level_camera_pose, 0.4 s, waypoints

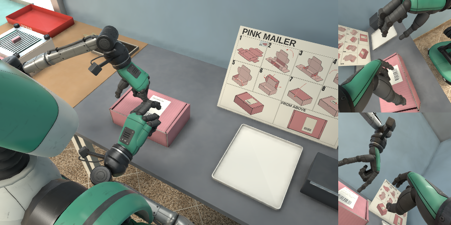R -74 595 551, 56 45 69, 19 -89 42, 55, tips 15 12 124, 23 82 125, 6 82 125, -10 40 66, -21 39 60. L -149 640 671, -24 97 9, -90 -25 35, 62, tips 15 6 124, 15 -99 125, 7 -43 74, -10 -40 66, -21 -39 60. Base. Camera 783, -4 72 69, 100 5 0
R482649388556545569519411542055t500500500i500500500m500500500r500500500l500500500 L463660418476597509410475535062t500500500i500500500m500500500r500500500l500500500 B500500500

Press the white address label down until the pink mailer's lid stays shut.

L458652423479597507408478533063t499500501l500500499
